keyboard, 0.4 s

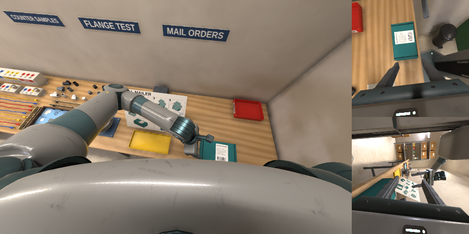R 317 635 16, -98 4 18, 0 -98 21, 80. L 120 626 137, 37 93 -6, -15 0 -99, 80. Base. Head 1 63. Camera 832, 0 89 46, 100 0 0

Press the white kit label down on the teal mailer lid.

R> d1 r1 L> a2
